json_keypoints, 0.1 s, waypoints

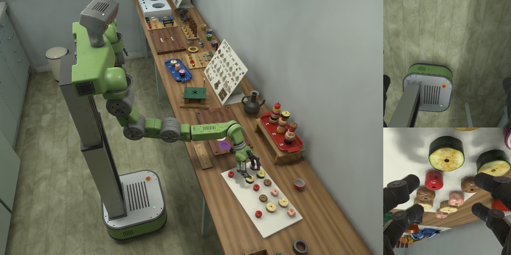R 650 -462 936, 29 -50 -82, 86 50 0, 56, tips 18 -36 147, 18 36 147, -18 36 147, -18 -36 146. L 95 750 1008, 0 0 -100, 100 10 0, 126, tips 18 74 147, 18 -74 147, -18 -74 147, -18 74 147. Base. Camera 115 -1220 2141, 19 68 -71, 96 -27 0
{"right": {"points": [616.0, -402.2, 1033.5, 617.8, -481.4, 935.7, 683.1, -443.4, 935.4], "thumb": [18.3, -35.7, 146.8], "index": [18.4, 35.9, 146.8], "middle": [-18.4, 36.0, 146.6], "ring": [-18.4, -35.6, 146.3]}, "left": {"points": [94.6, 750.4, 1128.0, 167.5, 757.4, 1008.1, 22.0, 743.3, 1008.0], "thumb": [18.4, 74.0, 146.6], "index": [18.4, -74.0, 146.6], "middle": [-18.4, -74.0, 146.6], "ring": [-18.4, 74.1, 146.5]}, "base": [0.0, 0.0, 0.000]}

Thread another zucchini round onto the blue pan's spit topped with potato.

{"right": {"points": [622.1, -412.0, 1010.2, 625.7, -490.1, 912.5, 687.4, -454.2, 912.2], "thumb": [18.2, -32.7, 146.8], "index": [18.4, 32.9, 146.8], "middle": [-18.4, 33.0, 146.6], "ring": [-18.4, -33.6, 146.3]}, "left": {"points": [94.9, 750.5, 1127.9, 168.1, 757.2, 1008.1, 22.6, 743.6, 1007.6]}, "base": [0.0, -0.5, 0.001]}
